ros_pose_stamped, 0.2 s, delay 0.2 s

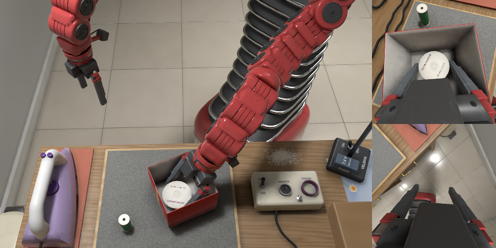R 715 -138 118, 0 0 -100, 0 -100 0, 80. L 748 227 32, 49 -21 -85, -38 -92 0, 80. Camera 995 512 878, -41 -41 -82, -69 72 -1
right_pose: {position: {x: 0.7148, y: -0.1377, z: 0.1182}, orientation: {x: -1.000, y: 0.000, z: 0.001, w: 0.000}}
right_gripper: {position: 0.0800}
left_pose: {position: {x: 0.7476, y: 0.2271, z: 0.0322}, orientation: {x: 0.942, y: -0.189, z: 0.271, w: 0.055}}
left_gripper: {position: 0.0800}

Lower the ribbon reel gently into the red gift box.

right_pose: {position: {x: 0.7148, y: -0.1380, z: 0.1182}, orientation: {x: -1.000, y: 0.000, z: 0.001, w: 0.000}}
left_pose: {position: {x: 0.7478, y: 0.2265, z: 0.0593}, orientation: {x: 0.942, y: -0.189, z: 0.271, w: 0.055}}
